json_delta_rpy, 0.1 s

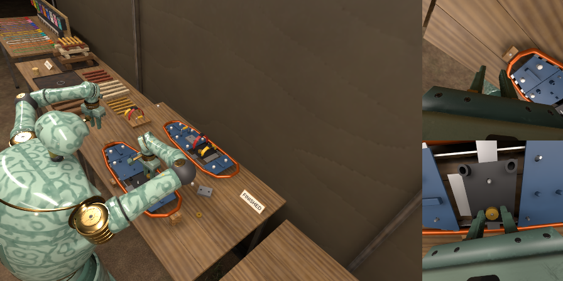R 472 -35 876, 0 0 -100, -2 100 0, 33. L 453 370 953, 0 1 -100, 34 -94 -1, 29. Base. Camera -77 -744 1829, 64 45 -62, 65 -75 12

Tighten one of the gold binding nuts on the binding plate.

{"right": {"position": {"x": 0.3, "y": 0.5, "z": 0.1}, "rotation": {"roll": 0.0, "pitch": 0.0, "yaw": 11.4}}}
